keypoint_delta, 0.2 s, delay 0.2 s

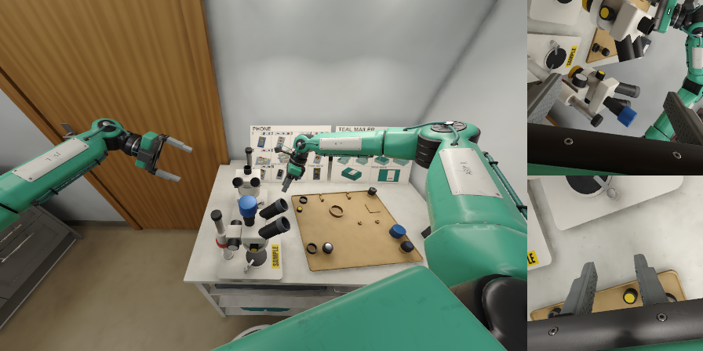R 93 557 534, -32 93 -19, 14 25 96, 40. L -269 366 450, 86 50 -3, 49 -83 25, 110. Base. Camera 693, 0 68 73, 100 0 0

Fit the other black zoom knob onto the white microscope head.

R493509476567524517559508521 L500500500 B500500500
